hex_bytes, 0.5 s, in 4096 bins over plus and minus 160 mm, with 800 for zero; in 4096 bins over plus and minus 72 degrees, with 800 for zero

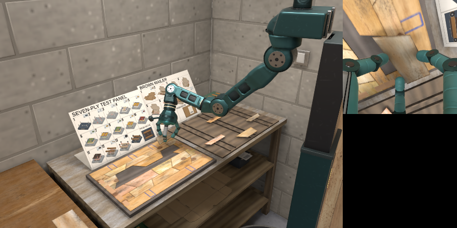R -50 775 1328, -12 99 9, 19 -7 98, 53, tips 0 -31 152, 35 20 153, -29 17 152. Base. Camera 867, -1 44 90, 100 3 0

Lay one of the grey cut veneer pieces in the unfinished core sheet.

6A168B94084273C8ACBDD800800800800800800800800800800800800
